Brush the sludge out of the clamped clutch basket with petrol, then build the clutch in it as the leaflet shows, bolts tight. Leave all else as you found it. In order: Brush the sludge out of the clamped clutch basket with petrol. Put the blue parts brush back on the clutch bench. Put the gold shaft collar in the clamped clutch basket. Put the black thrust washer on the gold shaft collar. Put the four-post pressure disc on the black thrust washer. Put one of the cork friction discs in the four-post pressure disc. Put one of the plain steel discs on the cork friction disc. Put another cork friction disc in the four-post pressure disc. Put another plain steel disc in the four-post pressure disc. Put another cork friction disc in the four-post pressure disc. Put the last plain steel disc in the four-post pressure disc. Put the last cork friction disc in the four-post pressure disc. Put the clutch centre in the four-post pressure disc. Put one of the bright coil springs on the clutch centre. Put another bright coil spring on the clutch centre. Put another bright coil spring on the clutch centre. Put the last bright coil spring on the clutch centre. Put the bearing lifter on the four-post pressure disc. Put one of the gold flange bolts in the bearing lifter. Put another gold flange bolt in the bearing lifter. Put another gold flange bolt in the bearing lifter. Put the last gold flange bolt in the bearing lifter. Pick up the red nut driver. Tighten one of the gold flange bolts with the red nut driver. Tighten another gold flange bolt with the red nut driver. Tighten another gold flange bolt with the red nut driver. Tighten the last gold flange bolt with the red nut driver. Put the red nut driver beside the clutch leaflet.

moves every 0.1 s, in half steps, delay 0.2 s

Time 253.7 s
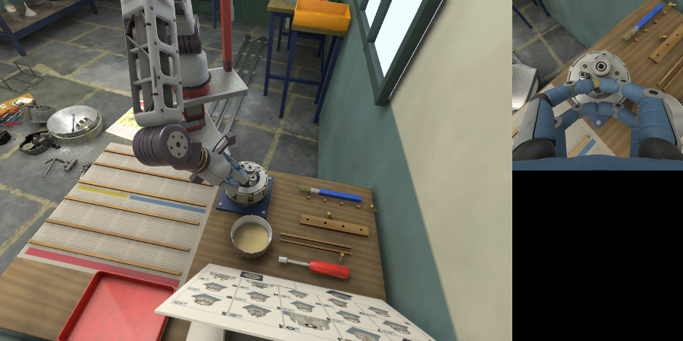C551 R492633353551578537560500420006t518488631i518510631m482507630r482493630e449526402

R502488506
R499492504
R499496502t500502499i500496498m500497499r500503499
hold
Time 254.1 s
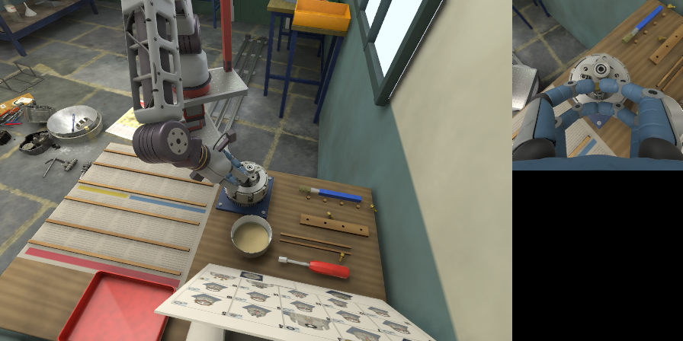C551 R492632353551578537559500420005t518490630i518510632m482507630r482493630e449525403

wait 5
Rt500499500i500502500m500501499r500499499
Rt500494501i500508501m500507500r500493500
Rt500492502i500511502m500510501r500490501
Rt500493501i500510501m500509501r500491501
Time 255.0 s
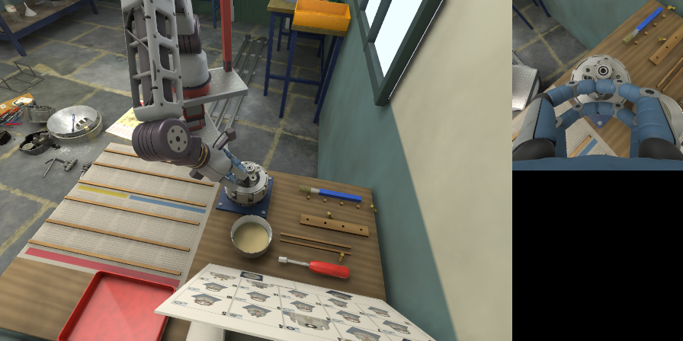C551 R492631354551578537560500420000t518491630i518506629m482507630r482493630e449524403

hold
hold
hold
hold
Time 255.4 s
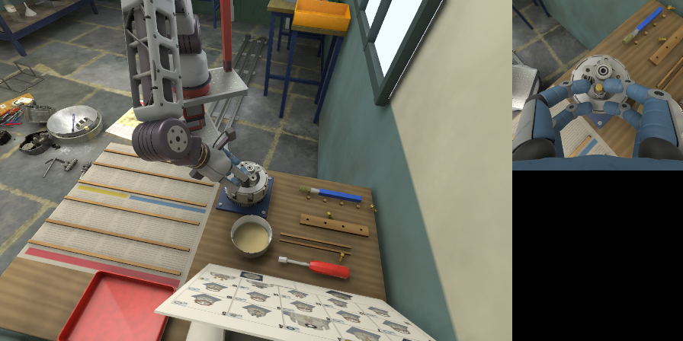C551 R492631354551578537560500420017t518483631i518516631m482516631r482484630e449524403

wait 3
R510484505493486506500t500499500i500501500m500502500r500498500
R523468516485468513500t500495500i500505500m500505500r500495500
R544464529478450517500t500494500i500506500m500506500r500493500
R552474537478440517500m500505500r500495500
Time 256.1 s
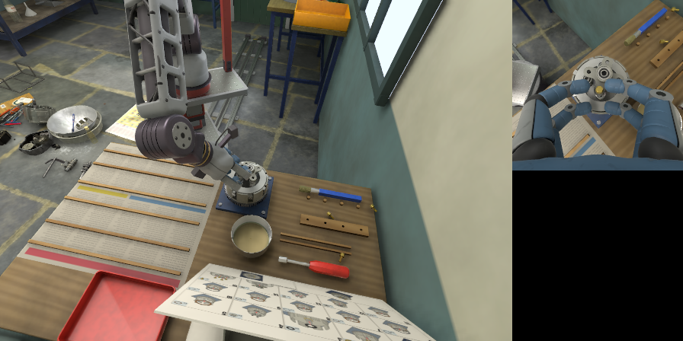C551 R493629355546580538565499424019t518482631i518518630m482518631r482482630e450524404

R544494531484448515500
R526508517491464511500
R512510507496480507500
R505504503499490502500
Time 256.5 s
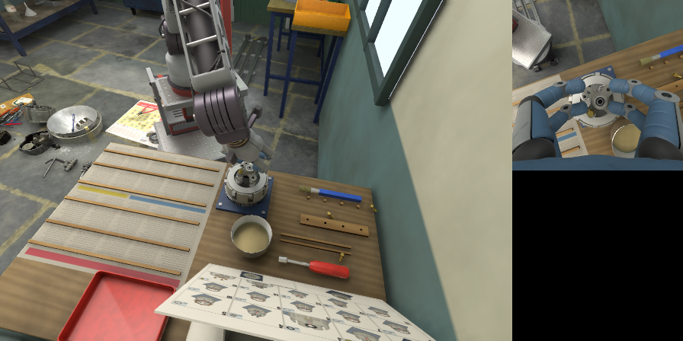C551 R502626361521590539589499454030t518477631i518523631m482523631r482477631e461519411

hold
R500502500500500500500
hold
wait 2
R498508501
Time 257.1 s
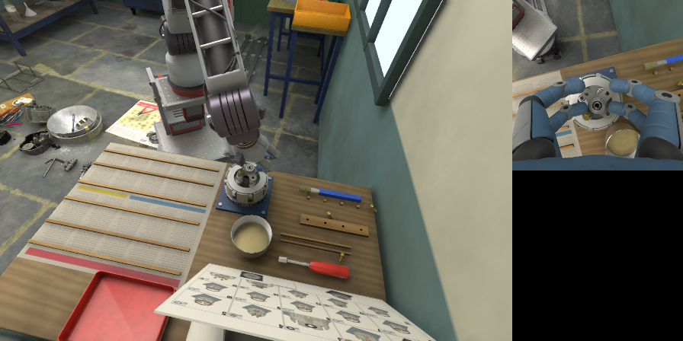C551 R503627362516591539592501461031t518477631i518523631m482523631r482477631e463520411

R496516499499502498500
R496518499
R498516501
R500510500
hold
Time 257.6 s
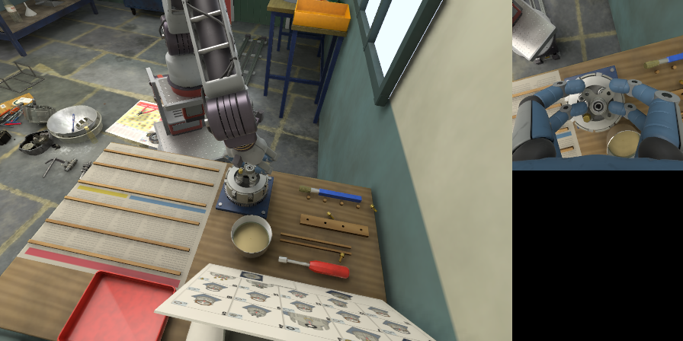C551 R502629362517591539592500460031t518477631i518523631m482523631r482477631e463521410

hold
Rt500504500i500498500m500498500r500502500
Rt500507500i500495500m500495500r500505500
Rt500506500
Ri500495500m500495500r500505500
